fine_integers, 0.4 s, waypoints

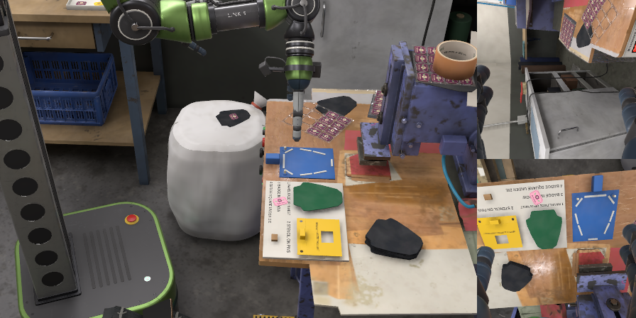R 513 -376 232, 0 0 -100, 34 94 0, 126, tips 0 -75 146, 12 74 147, -12 74 147. L 427 51 233, 89 -32 -31, -29 10 -95, 126, tips 0 75 145, 12 -74 147, -12 -74 147. Base. Camera 45 -1465 1110, 22 73 -65, 95 -30 -1
51333,-37588,23211,-5433,-30920,10,12610,0,-7487,14558,1151,7364,14674,-1152,7365,14673,42670,5090,23310,-12163,17253,-12539,12610,0,7514,14546,1152,-7400,14658,-1152,-7400,14658,0,0,0

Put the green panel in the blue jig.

51394,-37590,11769,-5426,-30907,10,12610,0,-7483,14560,1152,7360,14675,-1151,7360,14675,42715,5017,11931,-12167,17243,-12557,12610,0,7520,14542,1151,-7410,14652,-1152,-7410,14652,17,-1,0
